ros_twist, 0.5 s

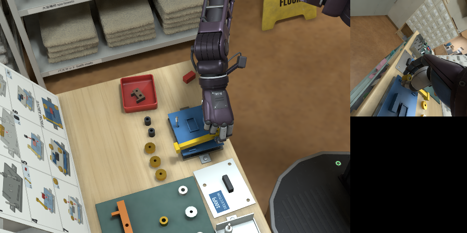R 467 -63 908, 14 5 -99, 8 100 6, 12, tips 13 26 104, 20 50 104, 5 51 105, -8 36 47, -18 35 43. Base. Camera 766 552 1923, -18 -56 -81, -94 34 -3

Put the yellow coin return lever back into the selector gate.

twist: {linear: {x: -0.003, y: -0.003, z: -0.002}, angular: {x: -0.03, y: -0.01, z: -0.04}}
gripper: {position: 0.000}
thumb: {thumb_x: 0.000, thumb_y: -0.003, thumb_z: 0.001}
index: {index_x: 0.001, index_y: 0.002, index_z: 0.001}
middle: {middle_x: 0.000, middle_y: 0.002, middle_z: 0.001}
ring: {ring_x: 0.000, ring_y: 0.000, ring_z: 0.000}
little: {little_x: 0.000, little_y: 0.000, little_z: 0.000}
cmd_vel: {linear: {x: 0.000, y: 0.000}, angular: {z: 0.000}}
